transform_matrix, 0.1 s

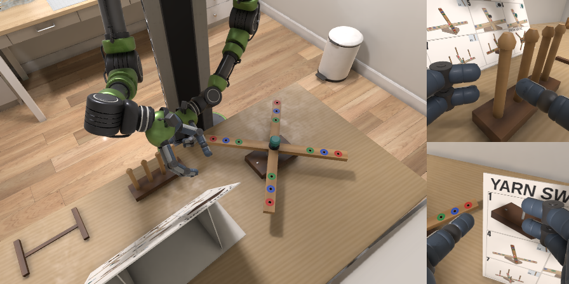R 662 -139 302, 64 51 -57, 62 -79 0, 47, tips 0 -33 146, 12 31 146, -12 32 147. L 444 -160 104, 87 -49 -4, -49 -87 0, 31, tips 0 25 130, 12 -23 131, -12 -24 131. Base. Camera 1039 -211 874, -58 17 -80, 33 94 -4
right matrix: 0.454 0.616 0.644 0.662 0.352 -0.788 0.506 -0.139 0.819 -0.003 -0.574 0.302; gripper: 0.047; thumb: 0.000 -0.033 0.146; index: 0.012 0.031 0.146; middle: -0.012 0.032 0.147
left matrix: 0.032 -0.486 0.874 0.444 -0.022 -0.874 -0.485 -0.160 0.999 -0.003 -0.038 0.104; gripper: 0.031; thumb: 0.000 0.025 0.130; index: 0.012 -0.023 0.131; middle: -0.012 -0.024 0.131
base: 0.000 0.000 0.000

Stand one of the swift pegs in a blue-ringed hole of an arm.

right matrix: 0.455 0.616 0.643 0.663 0.351 -0.788 0.506 -0.139 0.818 -0.004 -0.575 0.302; thumb: 0.000 -0.032 0.146; middle: -0.012 0.032 0.146
left matrix: 0.033 -0.487 0.873 0.450 -0.023 -0.874 -0.486 -0.165 0.999 -0.004 -0.040 0.103; index: 0.012 -0.024 0.131
